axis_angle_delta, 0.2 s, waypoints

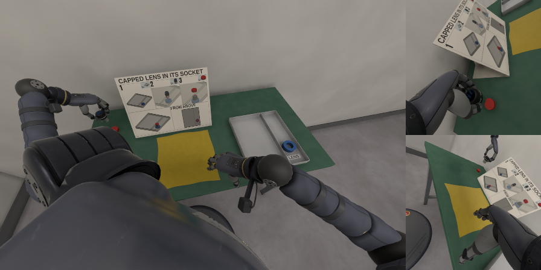R 284 78 125, 1 0 -100, 0 100 0, 96, tips 15 -12 123, 21 106 124, 4 106 125, -13 107 122, -28 104 102. L 192 694 138, 0 0 -100, -99 16 0, 31, tips 15 -22 124, 22 -68 125, 4 -69 126, -12 -62 122, -28 -64 110. Base. Head 36 56. Camera 108 42 637, 45 33 -83, 58 -81 0

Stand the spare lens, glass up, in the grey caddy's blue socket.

right position: 0.0 0.0 0.0; rotation: 0.64 -0.76 -0.12 0.1
left position: -2.1 -3.9 1.2; rotation: -0.15 0.20 -0.97 2.1; gripper: 1.7; thumb: 0.1 -2.3 -0.6; index: -0.1 1.4 -0.4; middle: 0.1 1.0 -0.4; ring: 0.0 0.0 0.0
base: 0.0 0.0 0.0
